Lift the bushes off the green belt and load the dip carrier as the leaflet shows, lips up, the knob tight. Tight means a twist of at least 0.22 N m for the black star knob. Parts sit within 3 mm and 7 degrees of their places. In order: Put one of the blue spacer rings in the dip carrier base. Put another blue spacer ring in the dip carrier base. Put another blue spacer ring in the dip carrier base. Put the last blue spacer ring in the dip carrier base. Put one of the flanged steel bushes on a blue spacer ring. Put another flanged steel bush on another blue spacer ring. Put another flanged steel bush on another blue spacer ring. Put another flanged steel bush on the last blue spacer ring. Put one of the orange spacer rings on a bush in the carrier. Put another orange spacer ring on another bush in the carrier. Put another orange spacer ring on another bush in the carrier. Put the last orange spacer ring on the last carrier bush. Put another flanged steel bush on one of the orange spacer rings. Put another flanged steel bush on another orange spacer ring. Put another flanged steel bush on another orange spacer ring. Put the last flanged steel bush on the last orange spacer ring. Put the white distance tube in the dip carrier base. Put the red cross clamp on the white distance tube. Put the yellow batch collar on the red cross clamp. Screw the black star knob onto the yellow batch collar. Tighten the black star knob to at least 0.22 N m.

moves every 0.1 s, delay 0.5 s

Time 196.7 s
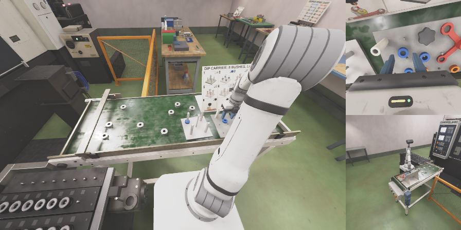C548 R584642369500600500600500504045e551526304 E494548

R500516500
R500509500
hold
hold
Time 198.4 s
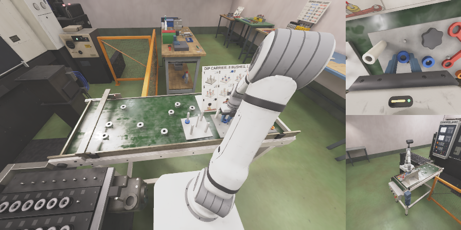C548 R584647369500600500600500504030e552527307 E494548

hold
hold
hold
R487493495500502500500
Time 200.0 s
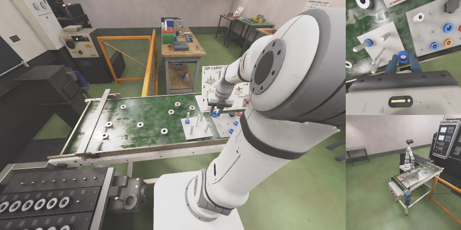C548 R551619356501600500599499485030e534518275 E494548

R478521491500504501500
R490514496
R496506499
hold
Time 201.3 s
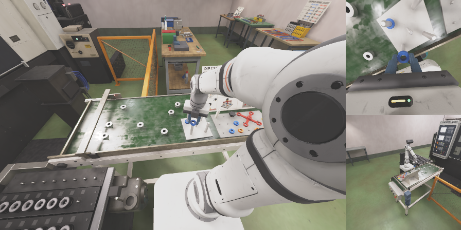C548 R525624345500600500596500471030e533518266 E494548

R500537500
R500533499
R500525500500500500516
R500514499
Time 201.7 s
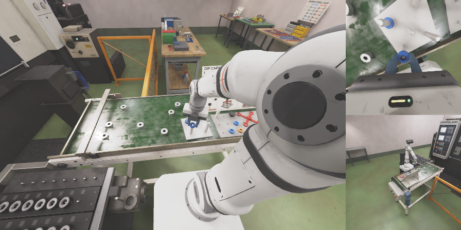C548 R525631345500600500596500471030e532518272 E494548

hold
R500500500
hold
hold
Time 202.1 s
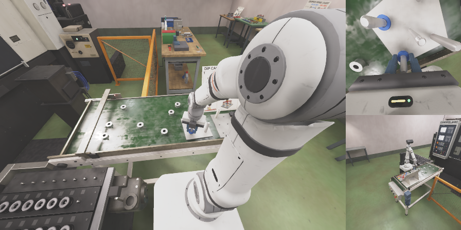C548 R525645345500600500596500471030e531519282 E494548

hold
hold
R500485500
R500468500
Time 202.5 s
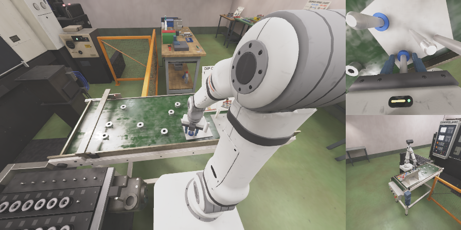C548 R525647345500600500596500471046e531519284 E494548

R500453500
R502449500
R513451502500499500500
R526459502500497500500
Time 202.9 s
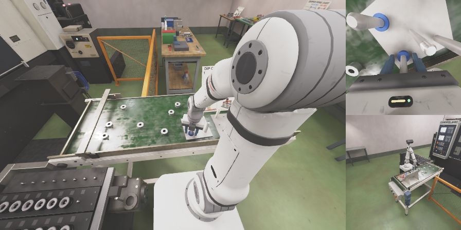C548 R525646345500600500596500471046e531519282 E494548

R542476503499495500500
R551491504499494500500
R557500505499493500500
R557502505500493500500
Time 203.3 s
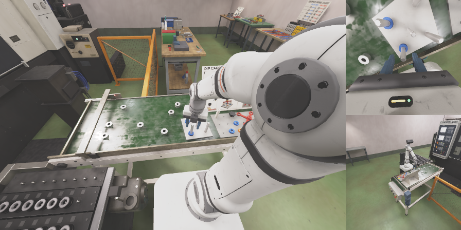C548 R527626345500600501596500472046e533518266 E494548

R556508504500493499500
R555516504500493499500
R552525504500494499500
R550530504500494499500
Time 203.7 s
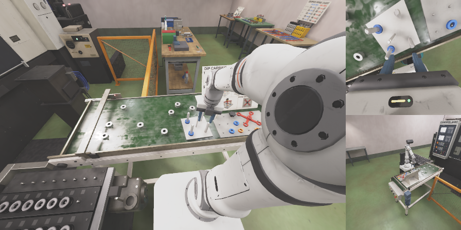C548 R546620346499600500598501479046e532518265 E494548

R548532503500494499500
R545532503500494499500
R535530502500496499500
R523526502500497499500
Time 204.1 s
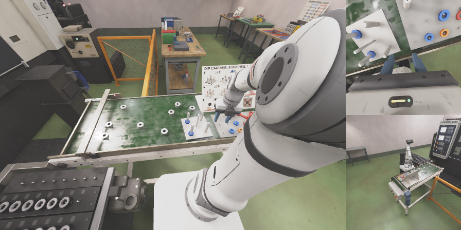C548 R568625348499600500599501488046e536518276 E494548

R511516501
hold
hold
R500500499
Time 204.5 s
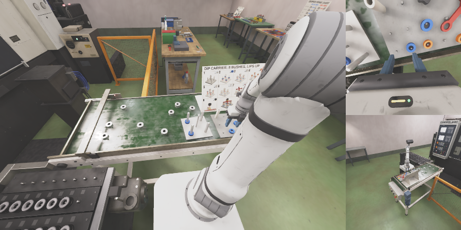C548 R585637349499600500600501496046e545521288 E494548

hold
R500505500
R500513500
R500519500
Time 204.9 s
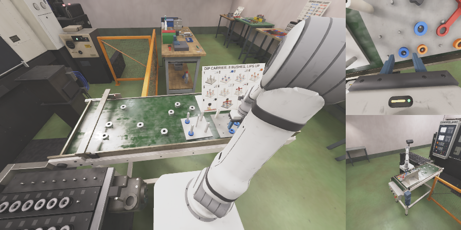C548 R588641350500600500600500497046e548522292 E494548

R501518500
R500512499
R500506499
hold
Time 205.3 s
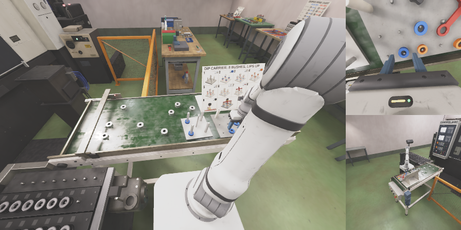C548 R588644349500600500600500497046e549522293 E494548

hold
R500499500500500500460
R500499500500500500460
R500500500500500500460
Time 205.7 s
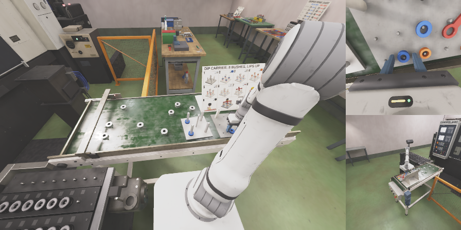C548 R588649349500600500600500497046e551523296 E494548

R500500500500500500462
hold
hold
R500493500
R500480500
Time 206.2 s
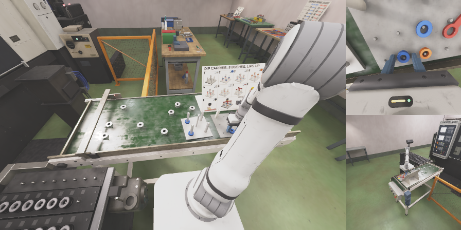C548 R588649349500600500600500497034e551523296 E494548

R500469500
R500466500
R500473500
R500486500
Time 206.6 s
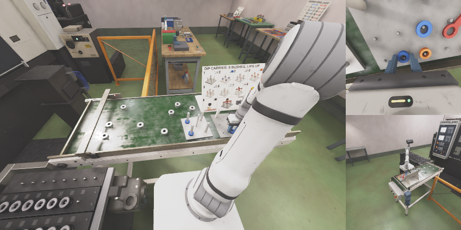C548 R588648349500600500600500497031e551523296 E494548

hold
hold
hold
hold
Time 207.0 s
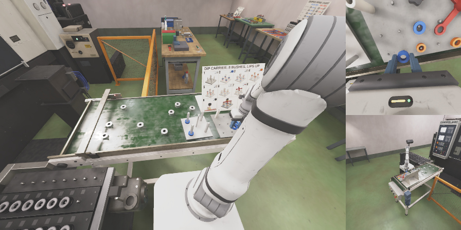C548 R588636349500600500600500497031e546521289 E494548

R489496505
R477491511
R466486517
R461484519500501500500
R458483520
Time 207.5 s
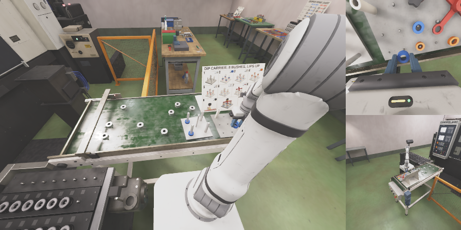C548 R588635349500600500600500497031e546521288 E494548

R456483520
R457482521
R457483521
R457485521
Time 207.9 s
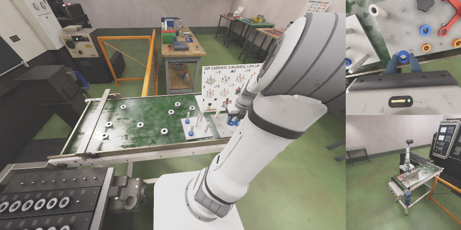C548 R578631354500600500600500497031e542520287 E494548

R459489520
R468498515500501501500
R478507510
R489507506
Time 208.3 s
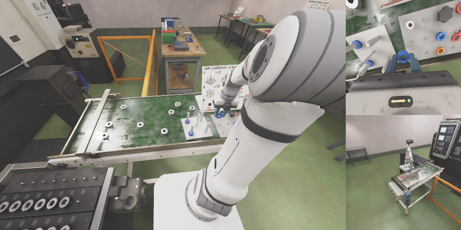C548 R561624362501600500600499496031e537519285 E494548

hold
R500500500
hold
hold
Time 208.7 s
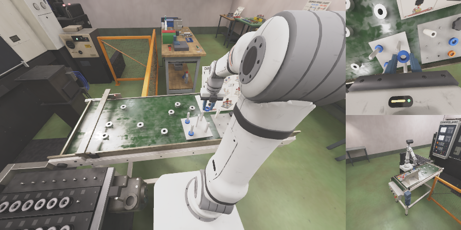C548 R546621369500600500600500495031e535520289 E494548

R501503500
R502507500
R501511500
R500515500
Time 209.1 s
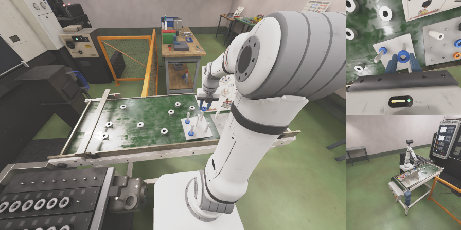C548 R544623370500600500600500495031e535520289 E494548

R500522500
R500529500
R500536500
R500538500
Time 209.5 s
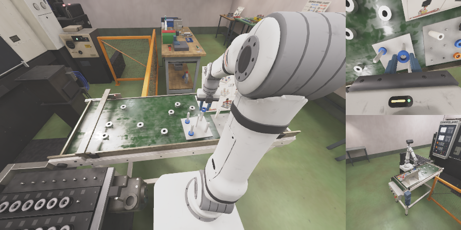C548 R545625370500600500600500495031e535520291 E494548

R500533500
R500525500501500500515
R500513499
R500505499
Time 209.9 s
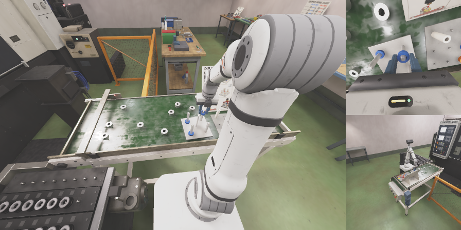C548 R545634371500600500600500495031e536522297 E494548

hold
hold
hold
R500499500
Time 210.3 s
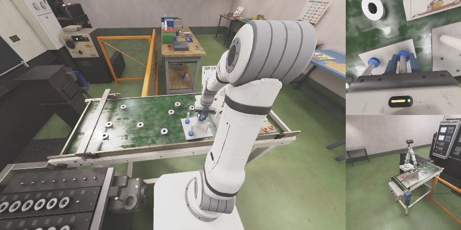C548 R545647371500600500600500495031e537524304 E494548

hold
hold
hold
R500485500
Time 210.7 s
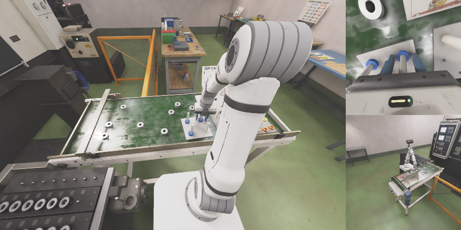C548 R545647370500600500600500495046e537524304 E494548

R500468500
R500452500
R503448499
R517455499
R532468497
R546488495
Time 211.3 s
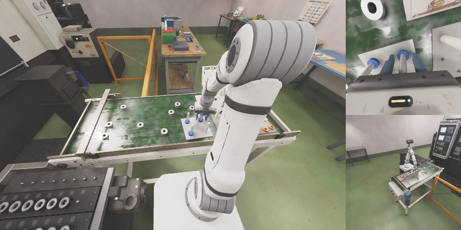C548 R545642370500600500600500495046e536523300 E494548

R552504494
R555515494
R555519495
R554521494500499499500
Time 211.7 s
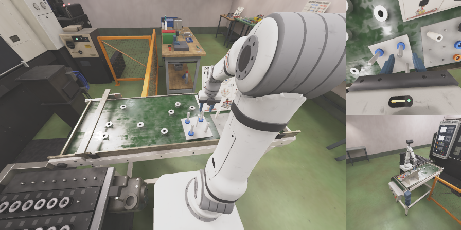C548 R551624370500600501600501495046e537520290 E494548

R553522494
R553521494
R551522495
R540522496
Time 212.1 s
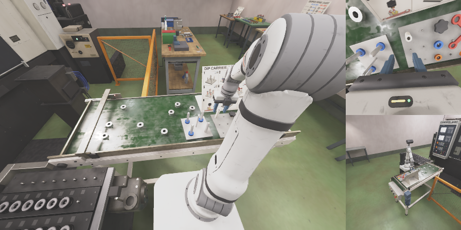C548 R572627368499600500600501495046e543521293 E494548

R527521497
R513513498
hold
hold
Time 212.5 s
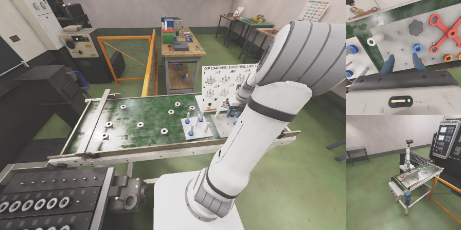C548 R593636365499600500600501496046e552525300 E494548

hold
R500501501
R500505501
R500513500
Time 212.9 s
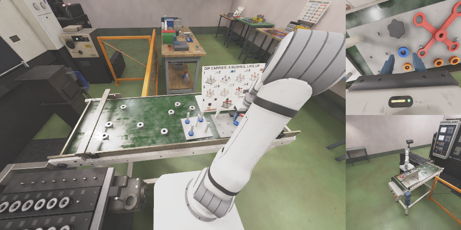C548 R600641364500600500600500496046e557527303 E494548

R499518500
R499518500
R500512500
hold
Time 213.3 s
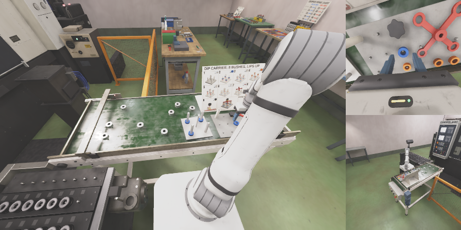C548 R600642365500600500600500496046e557527304 E494548

R500501500
hold
R500500500500500500460
R500500500500500500460
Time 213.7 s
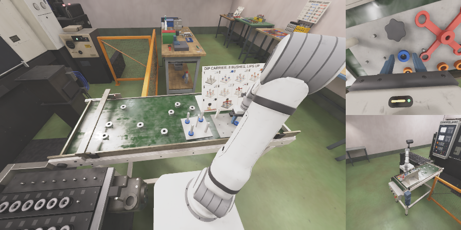C548 R600649364500600500600500496046e560529307 E494548

R500500500500500500460
R500500500500500500462
hold
hold
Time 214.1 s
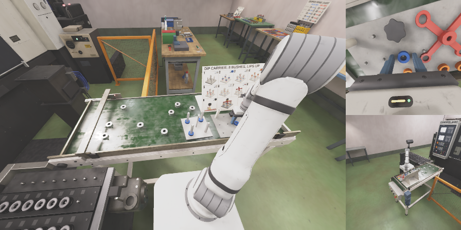C548 R600649365500600500600500496046e560529307 E494548

R500493500
R500480500
R500469500
R500465500
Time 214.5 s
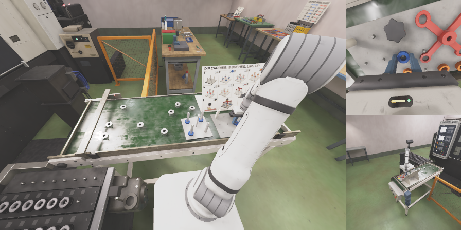C548 R600649365500600500600500496030e560529307 E494548

R500473500
R500486500
hold
hold
R487496496500495500500
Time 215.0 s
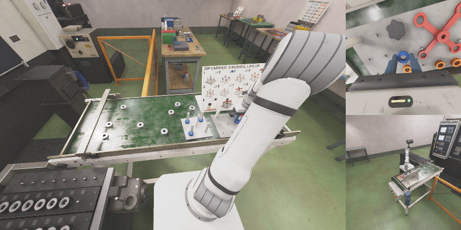C548 R600640365500600501600500496030e556526302 E494548

R473491491500490500500
R459486487500485500500
R452484485500483500500
R450484484499482501500
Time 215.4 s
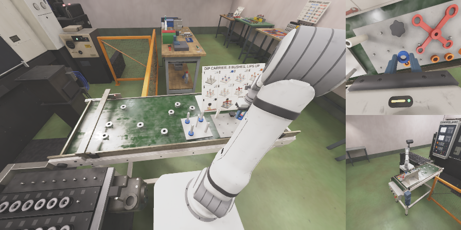C548 R600635365500600500600500496030e555526301 E494548

R449483484499482501500
R449483484500482501500
R449483484500482501500
R449485484500482501500
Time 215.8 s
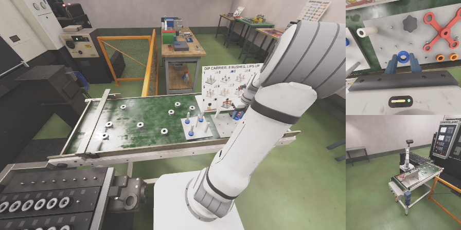C548 R589631361501600501599499511030e546522292 E494548

R452488485499482501500
R461497488500486500500
R472505491500490501500
R485507496500495501500
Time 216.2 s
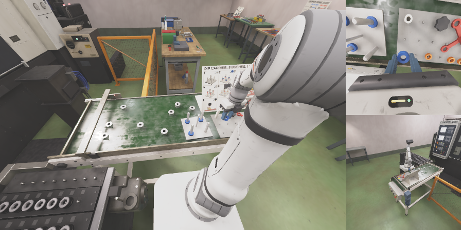C548 R568625354500600501594499535030e536518278 E494548

hold
hold
hold
R500503500
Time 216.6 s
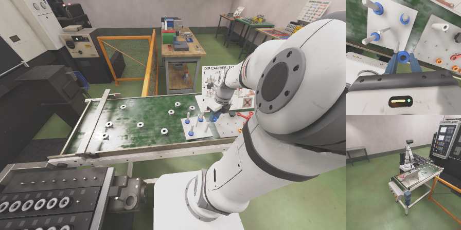C548 R550622349501600501584499555030e533518269 E494548

R499507501
R499512501
R500515501
R500522500
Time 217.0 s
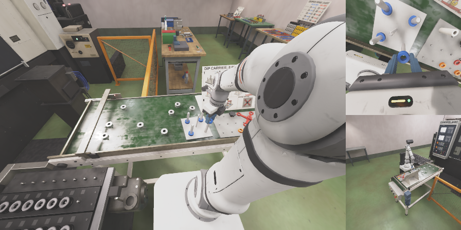C548 R548623348500600500582500557030e533518269 E494548

R500529500
R500536500
R500538500
R500533500
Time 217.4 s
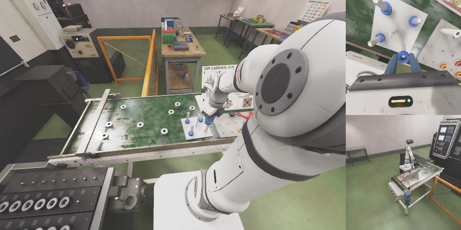C548 R548627349500600500582500557030e533518272 E494548

R500525500500500500516
R500513500
hold
hold
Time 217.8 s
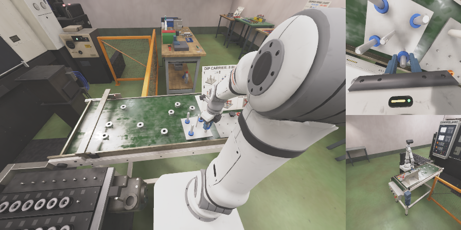C548 R548641349500600500582500557030e535519282 E494548

hold
R500500500
hold
hold
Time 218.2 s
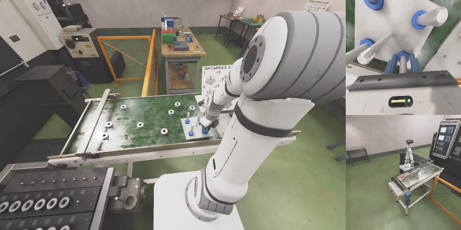C548 R548648349500600500582500557041e536520288 E494548

R500485500
R500470500
R500455500
R498450501500500500508
R489454509500502500500
R477465517500504500500
